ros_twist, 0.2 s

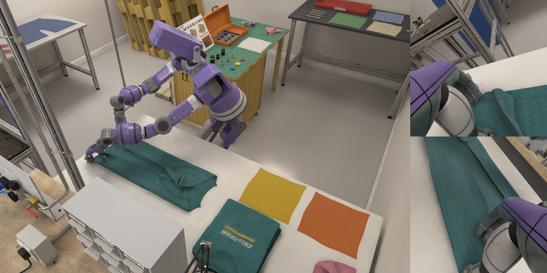R 535 -16 817, 0 1 -100, 17 98 1, 48, tips 15 15 124, 21 78 125, 4 78 125, -12 78 122. L 719 117 817, 1 0 -100, -89 46 -1, 49, tips 15 -14 124, 21 -78 125, 4 -79 125, -13 -78 121. Base. Camera 583 1475 2067, -26 -70 -67, -93 36 -2

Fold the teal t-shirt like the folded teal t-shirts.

right_twist: {linear: {x: 0.002, y: 0.005, z: 0.001}, angular: {x: 0.00, y: 0.00, z: 0.00}}
right_gripper: {position: 0.033}
right_thumb: {thumb_x: 0.002, thumb_y: 0.049, thumb_z: -0.005}
right_index: {index_x: 0.001, index_y: -0.032, index_z: -0.003}
right_middle: {middle_x: 0.000, middle_y: -0.020, middle_z: -0.003}
right_ring: {ring_x: 0.000, ring_y: -0.010, ring_z: 0.000}
left_twist: {linear: {x: -0.007, y: 0.004, z: -0.001}, angular: {x: 0.00, y: 0.00, z: 0.00}}
left_gripper: {position: 0.034}
left_thumb: {thumb_x: 0.001, thumb_y: -0.053, thumb_z: -0.008}
left_index: {index_x: 0.000, index_y: 0.028, index_z: -0.005}
left_middle: {middle_x: 0.000, middle_y: 0.019, middle_z: -0.005}
left_ring: {ring_x: 0.000, ring_y: 0.010, ring_z: 0.000}
cmd_vel: {linear: {x: 0.000, y: 0.000}, angular: {z: 0.00}}
